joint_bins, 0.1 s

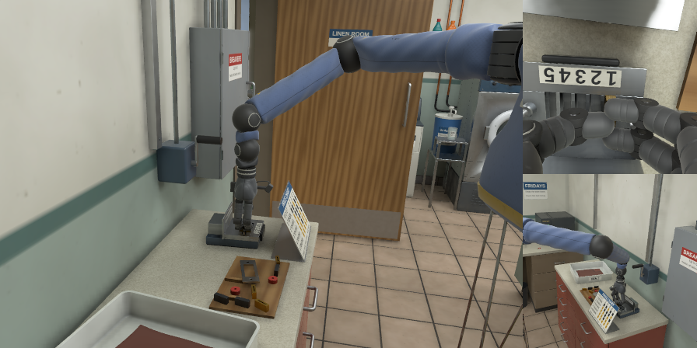R joints 89 62 -115 96 -63 -4 41, 696 -527 60, 1 1 -100, 14 99 1, 0, tips 0 -7 156, 15 4 158, -15 4 158. Torso joints 912. Camera 676 745 650, -2 -95 -30, -100 1 3

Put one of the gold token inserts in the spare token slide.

127 128 128 127 129 128 128 0 128 128 128 128 128 128 128 128 128 128
